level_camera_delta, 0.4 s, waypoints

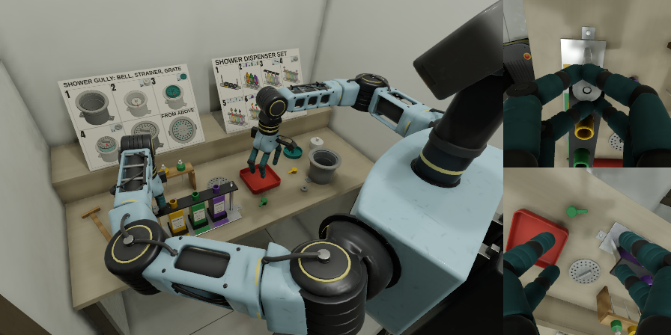R 74 565 647, 0 100 0, -53 0 -85, 57, tips 19 -37 131, 19 37 131, -19 37 131, -19 -37 131. L -246 634 514, 0 100 0, -53 0 85, 0, tips 21 1 127, 19 -10 130, -19 -1 127, -19 12 132. Base. Camera 778, 4 66 75, 100 -6 0

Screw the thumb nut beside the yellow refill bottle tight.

R499500499500500500501i500500500m500500500r500500500 L495500495501455500534t498524504i500485500m500474504r500512499 B500500500
